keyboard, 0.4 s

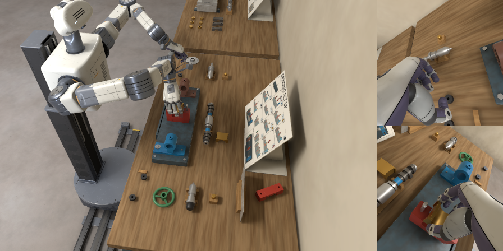R -45 1022 1058, 20 98 9, 1 9 -100, 43, tips 20 23 126, 24 76 127, 4 85 125, -17 70 121, -29 82 111. L -63 1015 1408, 0 100 -1, -98 -1 -21, 19, tips 17 -23 107, 17 -71 108, 6 -43 75, -10 -40 66, -21 -39 59. Base. Camera 1145, 0 74 68, 100 0 0

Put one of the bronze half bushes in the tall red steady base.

R> d2 f3 w1 i1 j4 x15
